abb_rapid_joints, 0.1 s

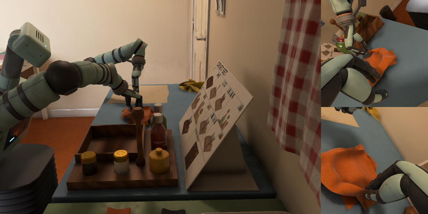R joints 145 30 -98 89 104 -69 93, 585 126 48, 0 0 -100, 92 38 0, 0, tips 12 33 105, 18 42 105, 4 42 105. L joints 92 83 -41 83 164 -115 -22, 581 308 87, 0 0 -100, 1 100 0, 24, tips 13 -21 104, 17 -57 106, 4 -57 105. Torso joints 46. Base. Camera 693 -913 482, 0 93 -37, 100 -1 -2
T_ROB_R: MoveAbsJ [144.8,30.1,-98.3,89.0,103.7,-69.1,92.8], vmax, fine, tool0;
T_ROB_R: g_MoveTo 0.0;
T_ROB_R: Set_thumb [11.7,32.9,105.0];
T_ROB_R: Set_index [17.8,42.0,105.4];
T_ROB_R: Set_middle [4.4,41.6,105.3];
T_ROB_L: MoveAbsJ [92.1,83.5,-41.1,83.0,163.9,-114.6,-21.6], vmax, fine, tool0;
T_ROB_L: g_MoveTo 24.3;
T_ROB_L: Set_thumb [13.1,-20.6,104.2];
T_ROB_L: Set_index [17.4,-57.4,105.7];
T_ROB_L: Set_middle [3.6,-57.5,105.3];
Set_torso [46.3];
Set_base [0.0,0.0,0.0];

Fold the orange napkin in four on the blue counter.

T_ROB_R: MoveAbsJ [142.3,30.8,-96.0,86.9,103.2,-67.1,84.5], vmax, fine, tool0;
T_ROB_R: Set_thumb [15.4,55.7,95.2];
T_ROB_R: Set_index [16.1,27.4,98.5];
T_ROB_R: Set_middle [4.1,35.3,101.8];
T_ROB_L: MoveAbsJ [91.8,83.6,-41.0,83.6,163.9,-114.3,-21.6], vmax, fine, tool0;
T_ROB_L: g_MoveTo 24.7;
T_ROB_L: Set_thumb [12.6,-20.1,104.3];
T_ROB_L: Set_index [17.5,-57.5,105.2];
T_ROB_L: Set_middle [3.7,-57.5,104.8];
Set_base [0.2,0.0,0.0];
